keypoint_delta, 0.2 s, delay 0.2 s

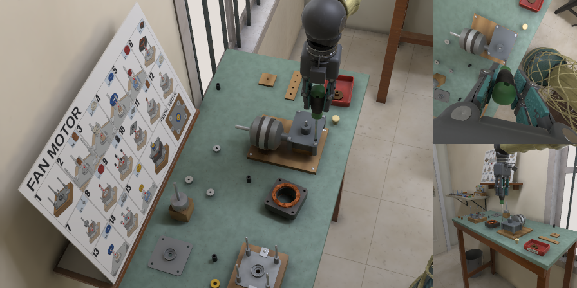R 136 1024 866, -1 100 -4, 97 0 -24, 31. Camera 1278, -8 80 59, 100 9 0

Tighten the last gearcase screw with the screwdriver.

R496500500522499467490500535
